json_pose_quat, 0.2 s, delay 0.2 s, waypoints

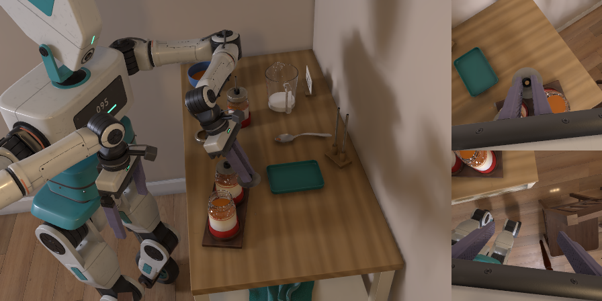R 340 -189 262, 0 0 -100, 21 -98 0, 128. L 518 88 195, 43 5 -90, 11 -99 0, 17. Base. Camera 958 -762 1163, -37 64 -67, 89 44 -8
{"right": {"position": [0.340, -0.189, 0.262], "rotation": [0.000, -0.995, -0.103, 0.001], "gripper": 0.128}, "left": {"position": [0.518, 0.088, 0.195], "rotation": [0.011, -0.974, -0.056, -0.221], "gripper": 0.017}, "base": [0.000, 0.000, 0.000]}

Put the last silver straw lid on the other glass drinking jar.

{"right": {"position": [0.340, -0.189, 0.261], "rotation": [0.002, -0.995, -0.102, -0.002]}, "left": {"position": [0.466, 0.031, 0.220], "rotation": [0.013, -0.974, -0.054, -0.218], "gripper": 0.000}, "base": [0.000, 0.000, 0.001]}
